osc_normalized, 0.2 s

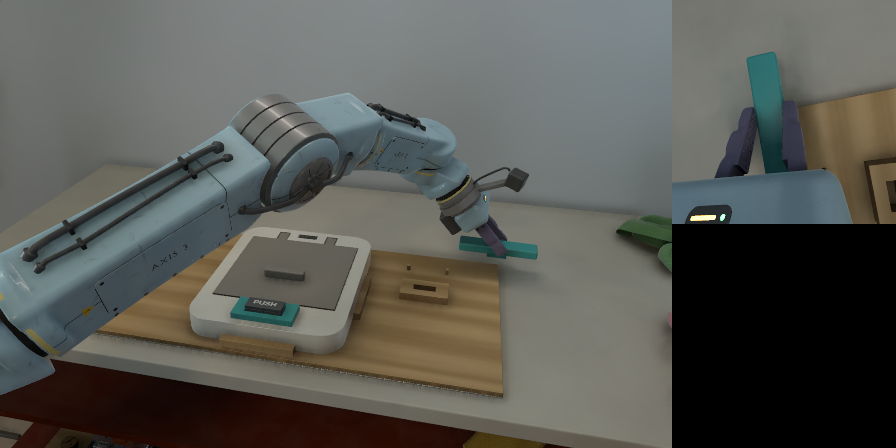R 641 -504 54, -3 -67 -75, -100 5 0, 27. Base. Camera -192 -414 507, 87 18 -46, 20 -98 1

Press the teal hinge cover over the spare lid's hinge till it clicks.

[0.002, 0.002, 0.020, 0.000, 0.000, 0.000, 0.98, 0.000, 0.000, 0.000]
